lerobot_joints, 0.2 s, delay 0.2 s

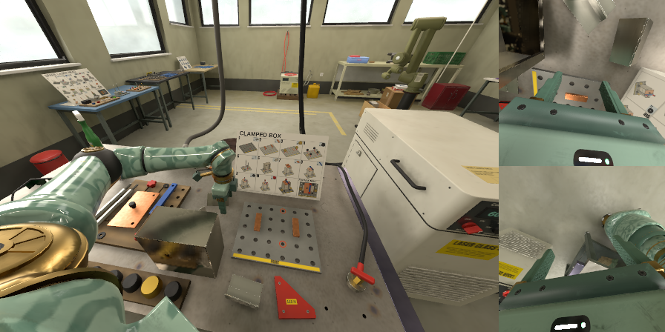R joints 49 120 -53 129 -101 84 -75, 267 -480 252, -1 0 -100, -91 42 1, 110. L joints 71 65 -75 106 -135 100 123, 452 347 123, 1 0 -100, 92 39 1, 72. Torso joints 306. Base. Head 33 37. Camera 151 48 606, 67 44 -60, 55 -84 0
{"right_j1.pos": 49.3, "right_j2.pos": 120.0, "right_j3.pos": -52.6, "right_j4.pos": 129.4, "right_j5.pos": -100.8, "right_j6.pos": 84.3, "right_j7.pos": -74.8, "right_grip.pos": 100, "left_j1.pos": 71.2, "left_j2.pos": 65.0, "left_j3.pos": -75.2, "left_j4.pos": 106.5, "left_j5.pos": -134.9, "left_j6.pos": 100.4, "left_j7.pos": 123.1, "left_grip.pos": 65, "t1.pos": 306.5, "forward.pos": 0.0, "left.pos": 0.0, "turn_left.pos": 0.0, "pan.pos": 33.2, "tilt.pos": 37.0}

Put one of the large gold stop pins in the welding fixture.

{"right_j1.pos": 49.3, "right_j2.pos": 120.0, "right_j3.pos": -52.6, "right_j4.pos": 129.4, "right_j5.pos": -100.8, "right_j6.pos": 84.3, "right_j7.pos": -74.7, "right_grip.pos": 100, "left_j1.pos": 65.5, "left_j2.pos": 84.3, "left_j3.pos": -72.9, "left_j4.pos": 109.1, "left_j5.pos": -125.4, "left_j6.pos": 91.1, "left_j7.pos": 111.6, "left_grip.pos": 65, "t1.pos": 306.5, "forward.pos": 0.0, "left.pos": 0.0, "turn_left.pos": 0.0, "pan.pos": 33.2, "tilt.pos": 37.0}
